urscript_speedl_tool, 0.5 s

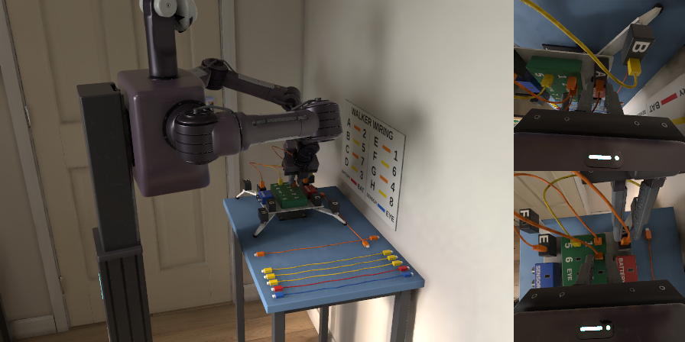R 119 685 1548, -13 84 53, 97 0 23, 19. L 156 684 1604, 12 84 -53, 97 1 23, 19. Base. Camera 789, -1 38 92, 100 2 0

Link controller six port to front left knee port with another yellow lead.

speedl(in_tool([0.001, -0.001, -0.168, -0.01, -0.04, 0.00]), a=5) # right
rq_move(211) # right
speedl(in_tool([-0.032, 0.019, -0.157, 0.05, 0.15, 0.08]), a=5) # left
rq_move(211) # left
set_base([0.000, 0.000, 0.000])
